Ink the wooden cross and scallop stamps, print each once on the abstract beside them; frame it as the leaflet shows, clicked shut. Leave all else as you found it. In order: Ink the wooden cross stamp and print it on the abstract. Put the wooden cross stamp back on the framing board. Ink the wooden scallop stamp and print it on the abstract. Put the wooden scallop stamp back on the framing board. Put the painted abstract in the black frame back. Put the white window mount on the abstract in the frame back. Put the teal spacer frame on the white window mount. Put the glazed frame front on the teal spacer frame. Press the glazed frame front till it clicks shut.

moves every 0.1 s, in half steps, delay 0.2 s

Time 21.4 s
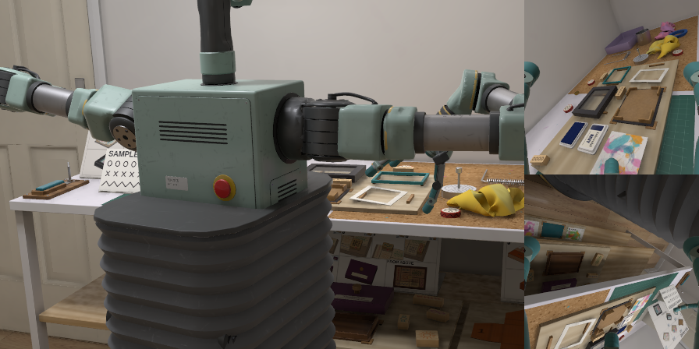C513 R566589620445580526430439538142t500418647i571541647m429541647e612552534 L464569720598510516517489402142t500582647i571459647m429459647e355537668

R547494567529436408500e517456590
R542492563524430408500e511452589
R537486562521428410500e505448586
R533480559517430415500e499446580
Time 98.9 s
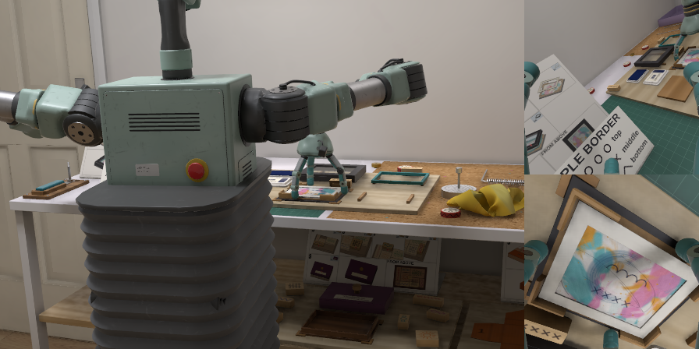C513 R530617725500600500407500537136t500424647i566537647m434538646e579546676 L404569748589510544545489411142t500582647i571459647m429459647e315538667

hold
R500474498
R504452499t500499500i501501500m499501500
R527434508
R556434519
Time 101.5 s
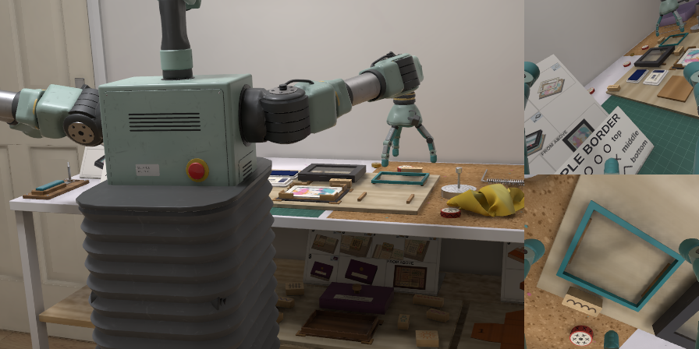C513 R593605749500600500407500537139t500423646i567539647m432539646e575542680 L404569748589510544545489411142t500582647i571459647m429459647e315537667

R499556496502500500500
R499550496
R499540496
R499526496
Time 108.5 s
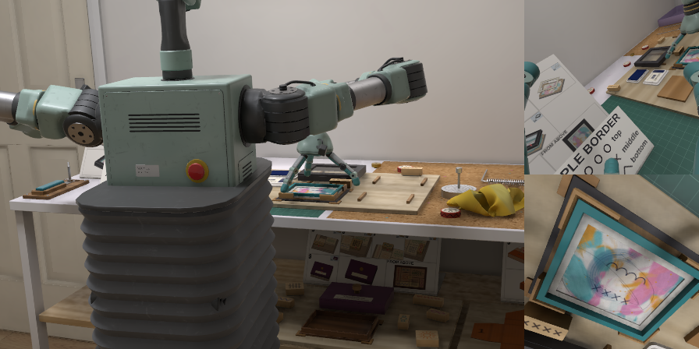C513 R530616725500600500407500536142t500391627i596555628m406554630e579544676 L404569748589510544545489411142t500582647i571459647m429459647e315538667

R542458603t500503502i498499502m502499502
R549478620t500509505i491495505m510495505
R553488629t500503501i495497503m505498503
R553492629t500500501i498499501m501500500
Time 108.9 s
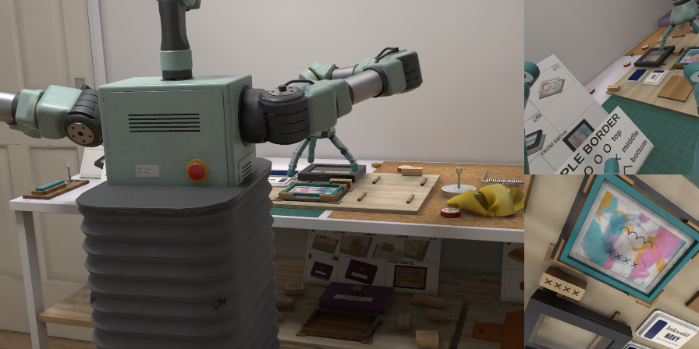C513 R533606734500600500407500536142t500403637i585549636m415549637e576539678 L404569748589510544545489411142t500582647i571459647m429459647e315538667

R552492625501502498500
R547492612t500498499
R539494591
R529494565502500500500m499500500
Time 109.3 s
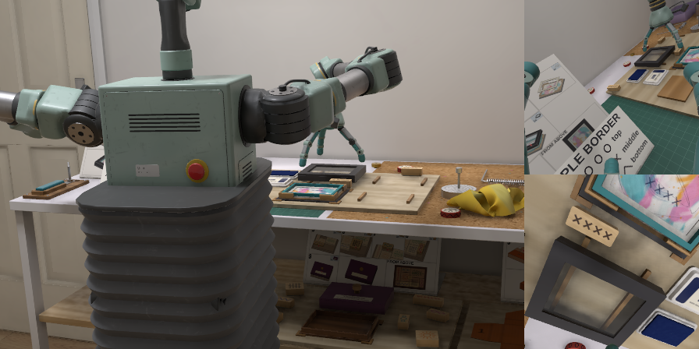C513 R541605755500600499407500537142t500404638i582547638m418548638e565539689 L404569748589510544545489411142t500582647i571459647m429459647e315538667

hold
R507498513
hold
R501498498
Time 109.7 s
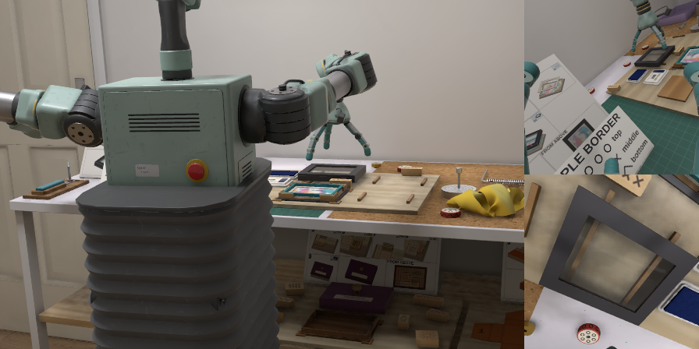C513 R547604768500600499407500537142t500404638i583548638m417548638e553541698 L404569748589510544545489411142t500582647i571459647m429459647e315538666

hold
hold
R501520496
R501540496
R500554494
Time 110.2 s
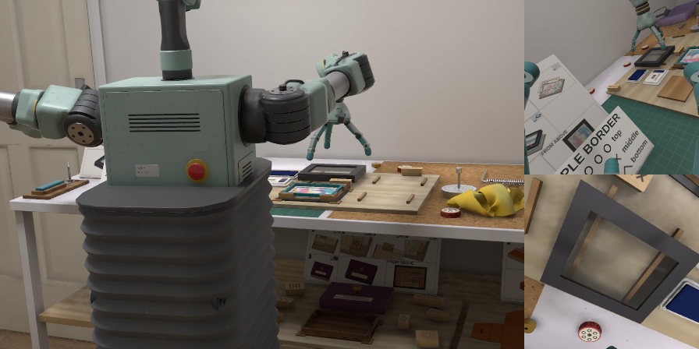C513 R547604769500600500407500537142t500404638i583548638m417548638e552541698 L404569748589510544545489411142t500582647i571459647m429459647e315538666

R501554496
R501548496
R501540496
R501526496
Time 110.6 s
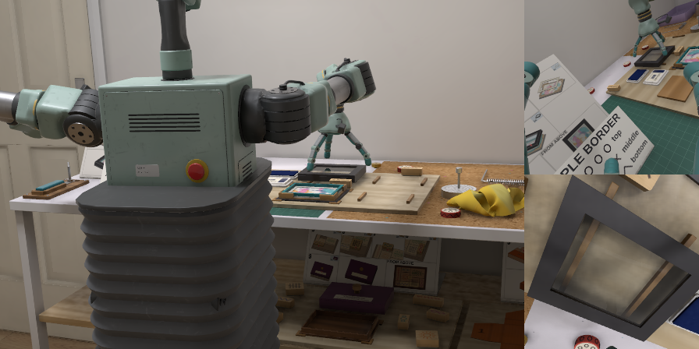C513 R547612769500600500407500537142t500404638i583548638m417548638e553546698 L404569748589510544545489411142t500582647i571459647m429459647e315538666

hold
R501504498
Rt500504503i497498503m504498504
Rt500511508i490494508m511494508
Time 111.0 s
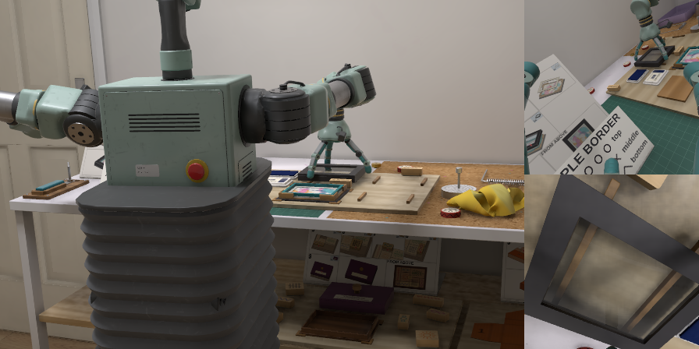C513 R547617769500600500407500537142t500404638i583548638m417548638e553549698 L404569748589510544545489411142t500582647i571459647m429459647e315538666

Rt500511507m512493508
Rt500511506i489494506m513493506
Rt500508502i497499501m502499501
Rt500499499i492496503m507497503
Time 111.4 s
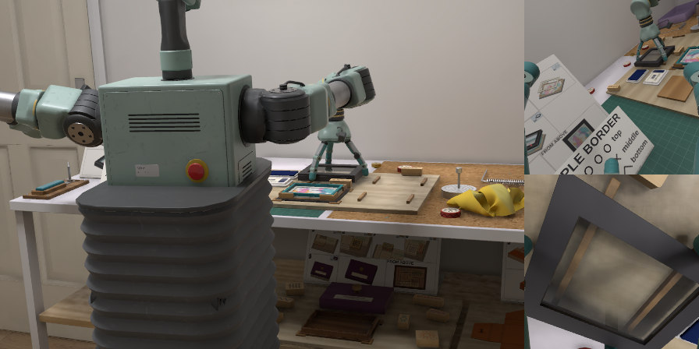C513 R547617769500600500407500537142t500414645i577544643m424543644e553549698 L404569748589510544545489411142t500582647i571459647m429459647e315538666

R501498496t500503501i484492507m515492506
Rt500510503i475487508m525486508
Rt500512503m524488507
hold
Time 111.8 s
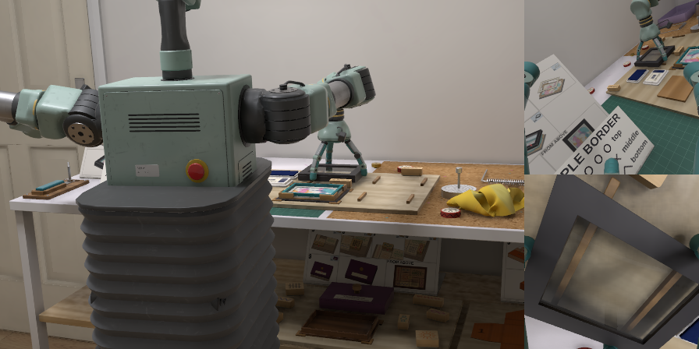C513 R546617769500600500407500537142t500417645i575541644m426541645e553549698 L404569748589510544545489411142t500582647i571459647m429459647e315538666

Rm524491507
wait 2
R500478494
R499458488
R486452462
R475460432
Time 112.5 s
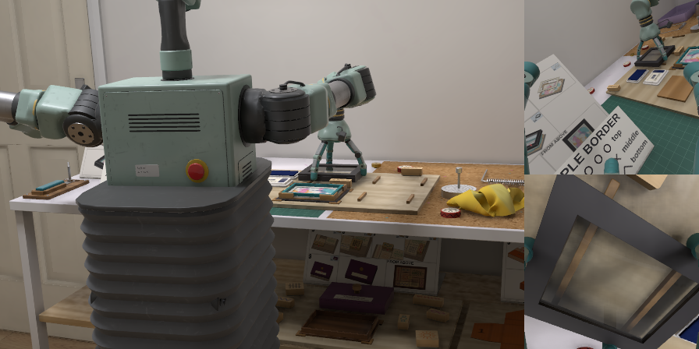C513 R547616768500600500407500537142t500418645i574540645m426540645e553549698 L404569748589510544545489411142t500582647i571459647m429459647e315538667

R463476402
R457486385i476492507m524492507
R452494376
R450496372
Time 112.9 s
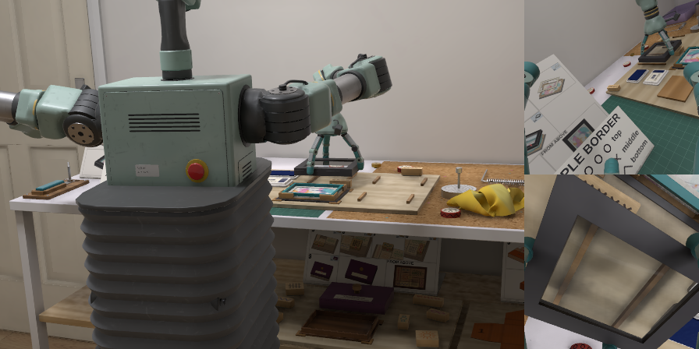C513 R543610758501600500407500537142t500419645i574540645m426540645e562543692 L404569748589510544545489411142t500582647i571459647m429459647e315538666

R450498374
R450498376e547492449
R457496393
R466496414
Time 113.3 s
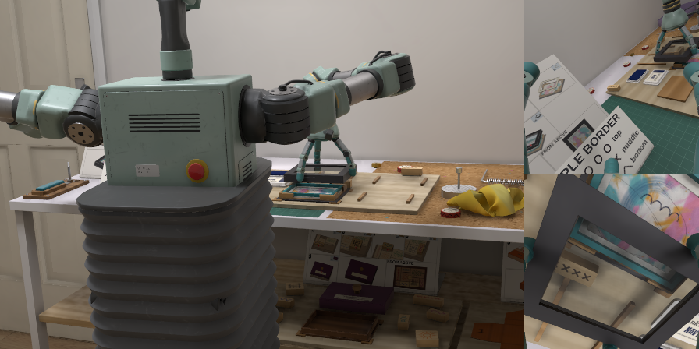C513 R535610739501600501407500537142t500419645i574540645m426540645e573541682 L404569748589510544545489411142t500582647i571459647m429459647e315538667

R477498442
hold
R497498486
hold
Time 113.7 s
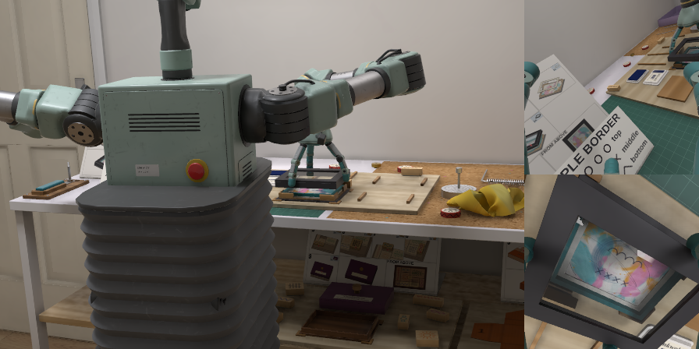C513 R529610725500600501407500537142t500419645i574540645m426540645e578540676 L404569748589510544545489411142t500582647i571459647m429459647e315538667

Ri476493507m525492507
hold
R501500498
R501512498
R501524498
R503530497
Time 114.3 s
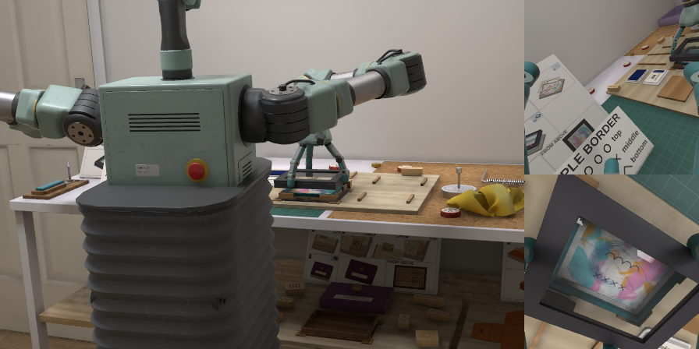C513 R529610725500600500407500537142t500419645i574541645m426540645e579540676 L404569748589510544545489411142t500582647i571459647m429459647e315538667

R501530498
R501526498
R501522498t500507502i485495505m516495505
Rt500502501i496499502m504499502
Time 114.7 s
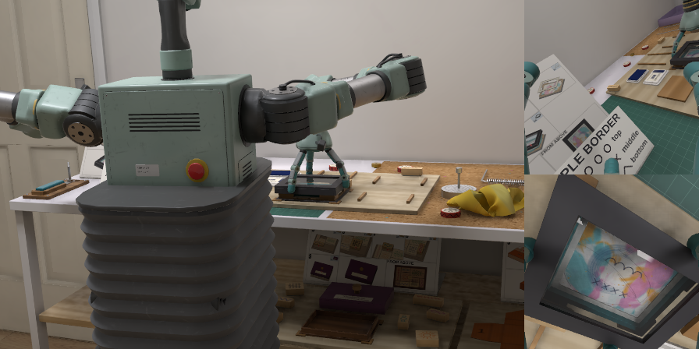C513 R529614725500600500407500537142t500419645i574541645m426540645e579543676 L404569748589510544545489411142t500582647i571459647m429459647e315538667

Rt500499500i501501499m499501499
Rt500497500i502501499m498501499
Rt500497499i502501498m498501498
Rt500494497i504503497m496503497
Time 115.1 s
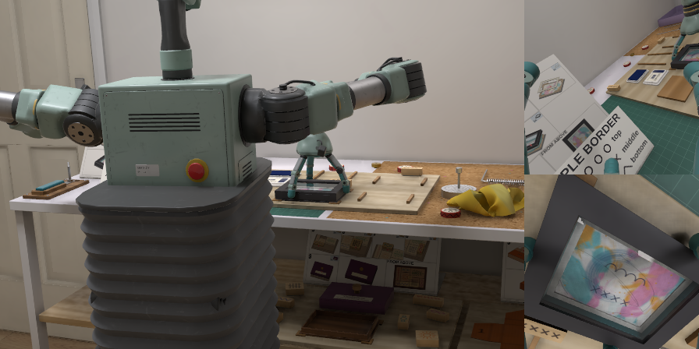C513 R529617725500600500407500537142t500418645i576542644m424542644e579545676 L404569748589510544545489411142t500582647i571459647m429459647e315538667

Rt500487492i511508491m490508491
Ri508507493m492506493
Ri503504496m496503496
Ri499500501m500501500
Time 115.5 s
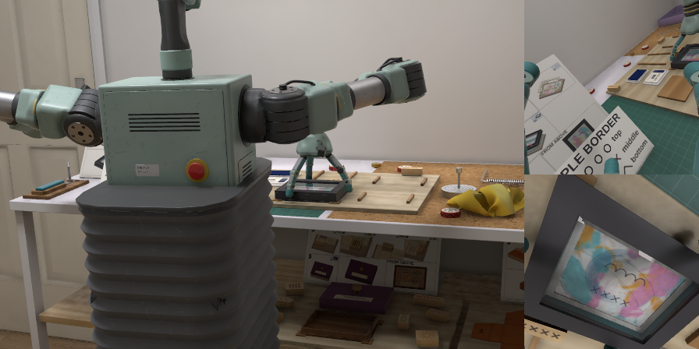C513 R529617725500600500407500537142t500408640i583546639m418546639e579545676 L404569748589510544545489411142t500582647i571459647m429459647e315538667

Ri498499501
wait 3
R498486499
R494474500t500505503i498499502m504498503
R492464500t500512508i492495507m511494508
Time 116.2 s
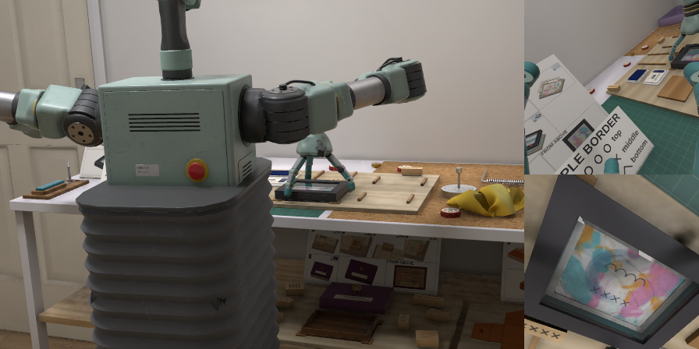C513 R529617725500600500407500537142t500403637i583548637m417548637e579545676 L404569748589510544545489411142t500582647i571459647m429459647e315538667

R492464500t500512508i491495507
R496474499t500509506i491495507m506496504
R498484499t500502500i495498502m505497502
Rt500499499i498499501m502498501
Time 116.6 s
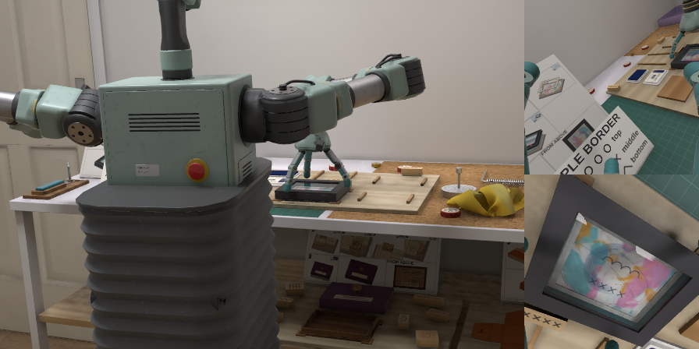C513 R528613725500600500407500537142t500412643i578545642m424544643e578543677 L404569748589510544545489411142t500582647i571459647m429459647e315538667

Rt500505501i495497502m505497502
Rt500509502i492495502m511493502
Rt500511502i491495501m511494501
Rt500510500m505497500
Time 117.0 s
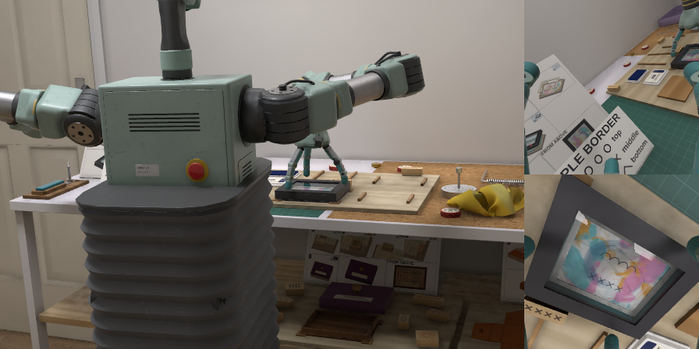C513 R528612725500600500407500537142t500416645i572542645m428541645e578542677 L404569748589510544545489411142t500582647i571459647m429459647e315538667

Rt500503500i496498500m503498500
Ri496498500
Rt500501500i497498500
Rt500503500m501500500
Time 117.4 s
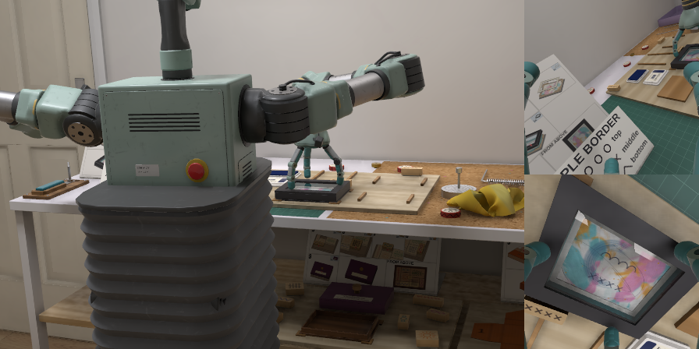C513 R528611725500600500407500537128t500428646i563536646m439535647e578542677 L404569748589510544545489411142t500582647i571459647m429459647e315538667

Rt500503501i495497501m505497501
Rt500508502i488493502m512493502
R501500498t500501500i501500500m499500500
R501508498
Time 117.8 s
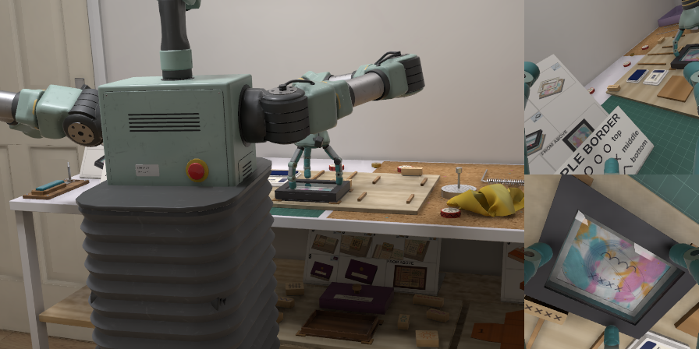C513 R528611725500600500407500537120t500430647i558534647m442534647e578542677 L404569748589510544545489411142t500582647i571459647m429459647e315538667

R501518498
R501524498m497502499
R501526498
R501528498
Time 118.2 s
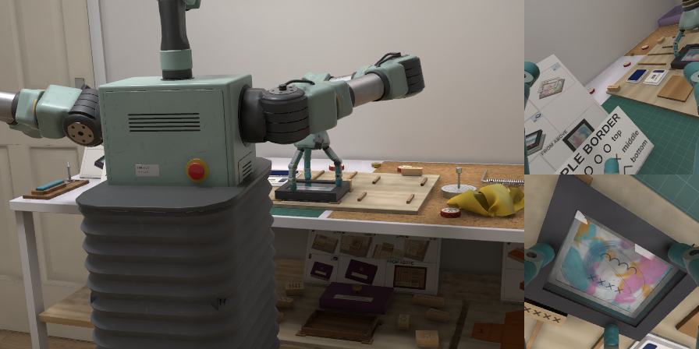C513 R528612725500600500407500537120t500431647i559534647m441533647e578542677 L404569748589510544545489411142t500582647i571459647m429459647e315538667

Ri501502500m498502500
hold
Ri501503500m497503499
hold
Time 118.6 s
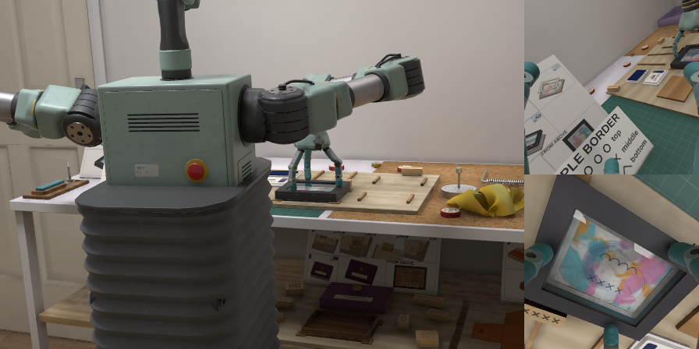C513 R528613725499600501407499537121t500430646i560533646m441533647e578543677 L404568747589510544545489411142t500582647i571459647m429459647e315538667

Ri501504500m497504499
R501514496i501504501m496504500
R501496496
R503466495501500498500t500493500i507508500m490508499
R505430495503500497500t500484498i517513497m481512496
R512402491513500495500t500480494i521512492m479512492
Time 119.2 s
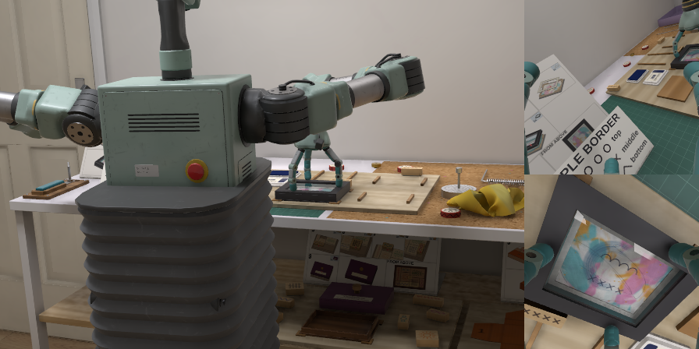C513 R528613725499600500407499537123t500431647i560535647m439535646e578543677 L404569748589510544545489411142t500582647i571459647m429459647e315538667

R527396483522500490500t500485494i514506493m487506494
R537408476532500488500t500490496m495502497
R546420476537500484500t500494497i502500498
R548430476539500484500t500498499e535462427
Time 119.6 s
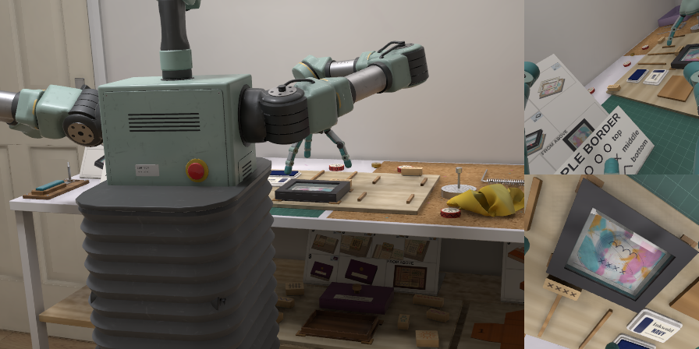C513 R530599724503600508407500537142t500410641i580547641m419547640e580536673 L404569748589510544545489411142t500582647i571459647m429459647e315537667

R548436476539500484500
R542444477536500487500
R532452482528500489500
R523466486521500493500
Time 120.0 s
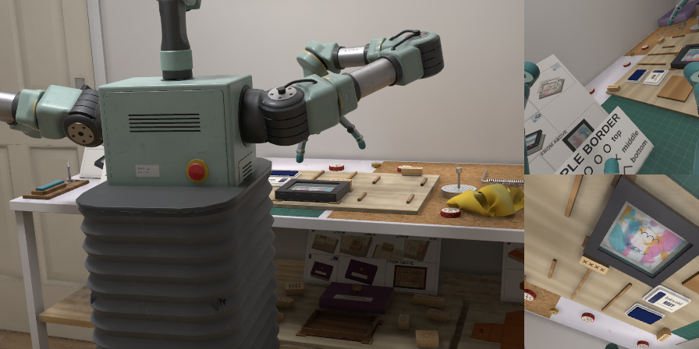C513 R538588721511595529407500537142t500406640i581547640m419547640e585529662 L404569748589510544545489411142t500582647i571459647m429459647e315538667

hold
hold
hold
hold
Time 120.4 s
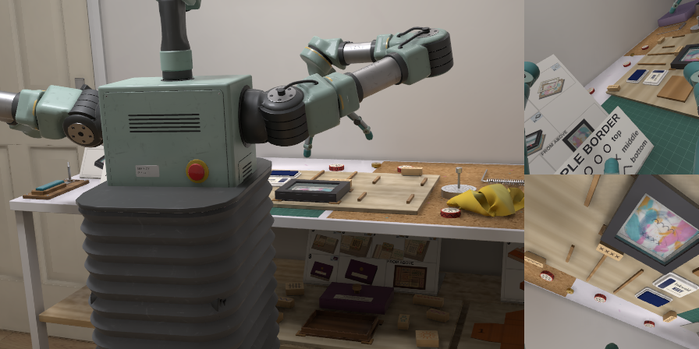C513 R541583720515591540407499537142t500406640i581547640m419547640e589528654 L404569748589510544545489411142t500582647i571459647m429459647e315538667

hold
hold
hold
hold
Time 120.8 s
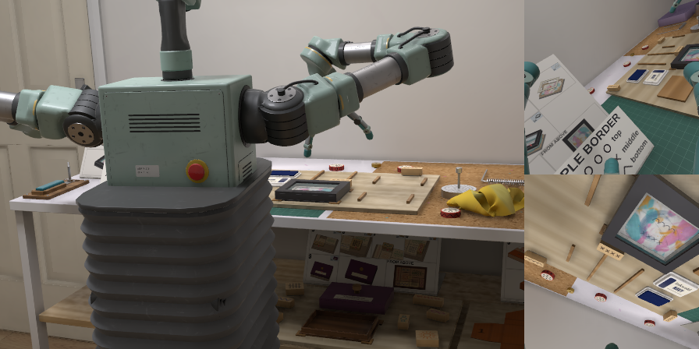C513 R542583720515591540407499537142t500406640i581547640m419547640e589528654 L404569748589510544545489411142t500582647i571459647m429459647e315538667

hold
hold
hold
hold
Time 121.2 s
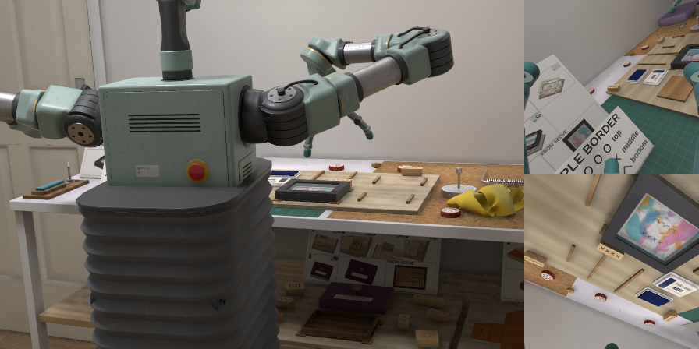C513 R542583720515591540407500537142t500406640i581547640m419547640e589528654 L404569748589510544545489411142t500582647i571459647m429459647e315538667

done
